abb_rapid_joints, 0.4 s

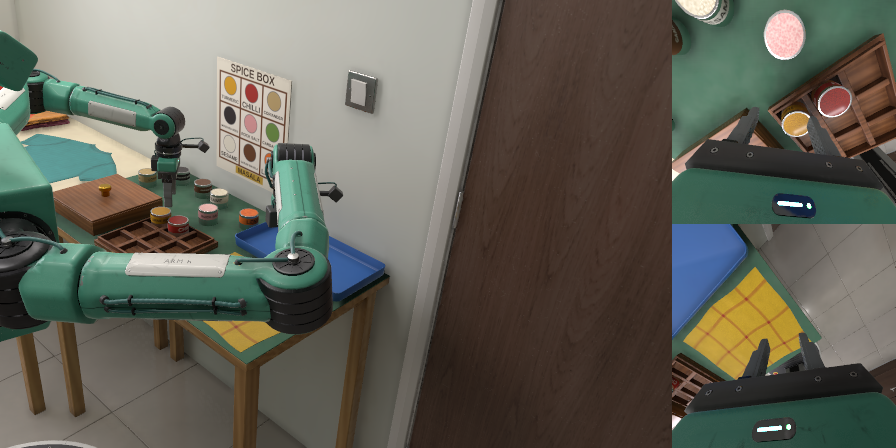R joints 98 44 -88 105 -82 97 -103, 567 -200 178, -1 0 -100, -27 -96 1, 44. L joints 100 63 -103 110 94 -84 17, 539 342 86, -1 -1 -100, -49 -87 1, 72. Torso joints 541. Camera -32 -1078 814, 56 69 -46, 80 -59 10
T_ROB_R: MoveAbsJ [98.2,43.8,-87.6,104.5,-82.2,96.5,-102.9], vmax, fine, tool0;
T_ROB_R: g_MoveTo 43.6;
T_ROB_L: MoveAbsJ [99.9,62.7,-103.1,109.7,93.5,-84.3,17.1], vmax, fine, tool0;
T_ROB_L: g_MoveTo 71.7;
Set_torso [541.3];

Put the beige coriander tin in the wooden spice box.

T_ROB_R: MoveAbsJ [98.4,43.7,-87.5,104.4,-82.1,96.7,-102.9], vmax, fine, tool0;
T_ROB_L: MoveAbsJ [101.0,69.5,-104.0,101.1,93.6,-85.8,1.8], vmax, fine, tool0;
Set_torso [538.9];
